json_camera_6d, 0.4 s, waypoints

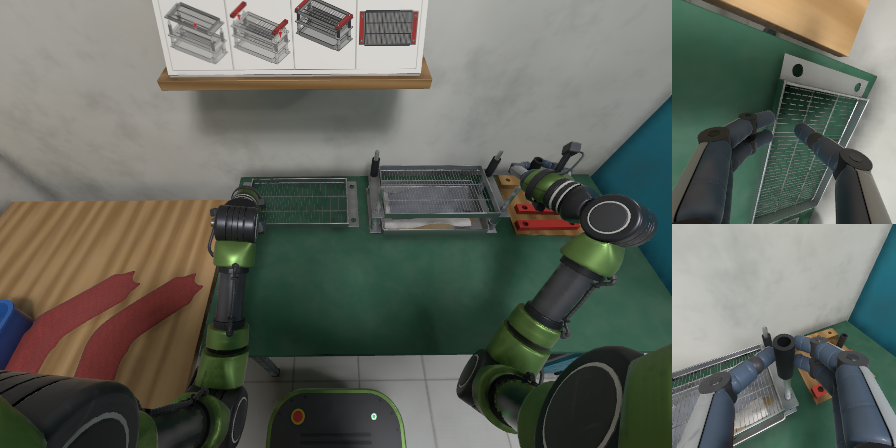R 437 -124 656, 33 -46 83, 94 26 -23, 16, tips 0 -16 145, 12 17 146, -12 16 146. L -214 -17 813, -5 22 97, -15 -97 21, 22, tips 0 20 146, 12 -18 147, -12 -19 146. Base. Head 0 55. Camera 1509, 0 -57 -82
{"right": {"position": [0.437, -0.124, 0.656], "rotation": [0.110, -0.851, -0.513, 0.939, 0.258, -0.228], "gripper": 0.016, "thumb": [0.000, -0.016, 0.145], "index": [0.012, 0.017, 0.146], "middle": [-0.012, 0.016, 0.146]}, "left": {"position": [-0.214, -0.017, 0.813], "rotation": [-0.988, 0.130, -0.084, -0.146, -0.966, 0.213], "gripper": 0.022, "thumb": [0.000, 0.020, 0.146], "index": [0.012, -0.018, 0.147], "middle": [-0.012, -0.019, 0.146]}, "base": [0.000, 0.000, 0.000], "head": [-0.001, 0.959]}

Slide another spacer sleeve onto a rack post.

{"right": {"position": [0.436, -0.117, 0.666], "rotation": [0.102, -0.848, -0.520, 0.939, 0.256, -0.232], "gripper": 0.001, "thumb": [0.000, -0.008, 0.142], "index": [0.012, 0.011, 0.144], "middle": [-0.012, 0.009, 0.144]}, "left": {"position": [-0.214, -0.017, 0.813], "rotation": [-0.988, 0.130, -0.085, -0.145, -0.966, 0.213], "gripper": 0.022, "thumb": [0.000, 0.020, 0.146], "index": [0.012, -0.018, 0.147], "middle": [-0.012, -0.019, 0.146]}, "base": [0.000, 0.000, 0.000], "head": [-0.001, 0.958]}
